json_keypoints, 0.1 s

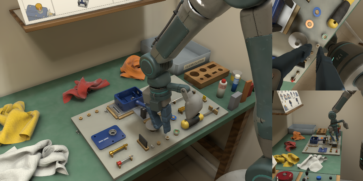R 402 -49 68, -22 -5 -98, -95 -21 22, 19. Base. Camera 13 436 695, 59 -53 -60, -66 -75 0
{"arm": {"points": [428.4, -43.4, 185.0, 420.9, -44.7, 63.7, 383.9, -52.8, 72.3]}, "base": [0.0, 0.0, 0.000]}

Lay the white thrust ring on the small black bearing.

{"arm": {"points": [410.7, -41.1, 169.8, 403.0, -41.9, 48.5, 365.6, -47.4, 57.2]}, "base": [0.0, 0.1, 0.000]}
